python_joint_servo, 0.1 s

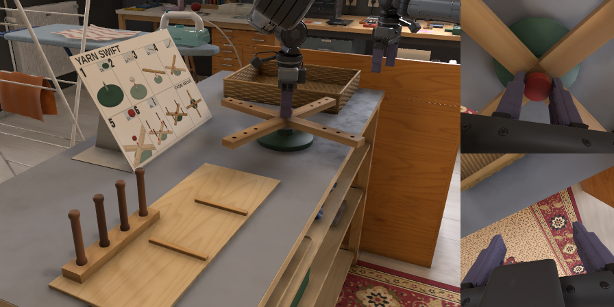R joints -13 -9 33 110 -10 -94 -24, 300 -400 145, 0 0 -100, 0 -100 0, 94. L joints 31 11 -61 72 -74 -57 -19, 378 30 90, 0 0 -100, 56 -83 0, 35. Torso joints 650. Base. Camera -276 1023 503, 59 -69 -42, -76 -65 0
right.servo_j([-0.219, -0.159, 0.572, 1.915, -0.166, -1.646, -0.426])
right.gripper.move(0.094)
left.servo_j([0.544, 0.188, -1.066, 1.257, -1.288, -0.988, -0.337])
left.gripper.move(0.035)
torso.move(0.650)
base.move(0.000, 0.000, 0.000)

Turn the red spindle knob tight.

right.servo_j([-0.220, -0.159, 0.574, 1.916, -0.166, -1.647, -0.427])
left.servo_j([0.632, 0.211, -1.218, 1.268, -1.266, -0.876, -0.743])
left.gripper.move(0.026)
